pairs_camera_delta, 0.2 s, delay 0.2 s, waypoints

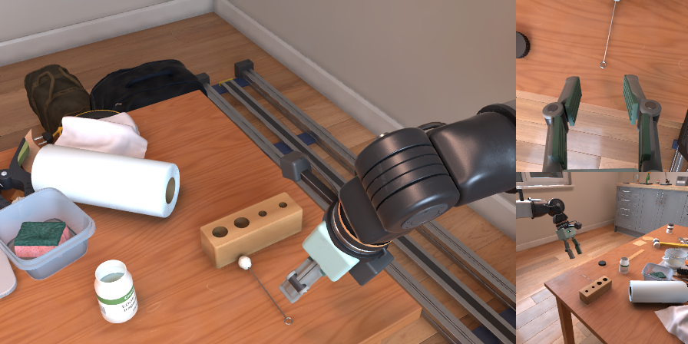R 59 122 701, -30 50 81, 71 -45 54, 45. Camera 655, 0 -77 -64

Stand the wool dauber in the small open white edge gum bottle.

position x=-6 y=+30 z=+24 rotation rx=+3.5 ry=+8.3 rz=+10.7
